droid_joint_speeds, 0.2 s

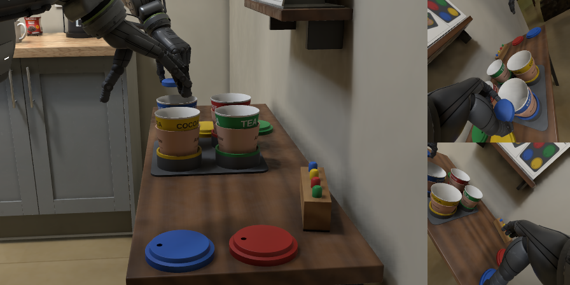R joints 129 88 -118 131 -100 65 -148, 429 -300 202, 0 0 -100, 97 26 0, 81, tips 13 -21 98, 18 99 98, 3 99 100, -10 99 97, -24 97 79. L joints 109 53 -111 123 78 -45 31, 470 105 151, 1 -1 -100, -70 71 -1, 29, tips 13 -9 104, 13 -64 105, 5 -37 60, -8 -34 53, -18 -33 49. Torso joints 662. Base. Camera 472 -1075 370, 7 95 -30, 100 -8 -1

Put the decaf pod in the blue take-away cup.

[0.00, 0.00, 0.00, 0.01, -0.01, 0.00, 0.01, 0.00, 0.000, 0.000, 0.000, 0.000, 0.000, 0.000, 0.000, 0.000, 0.000, 0.000, 0.000, 0.000, 0.000, 0.000, 0.000, 0.01, -0.40, -0.04, -0.14, -0.15, 0.04, 0.36, 0.69, 0.000, 0.000, 0.000, 0.000, 0.000, 0.000, 0.000, 0.000, 0.000, 0.000, 0.000, 0.000, 0.000, 0.000, 0.000, 0.002, 0.000, 0.000, 0.00]
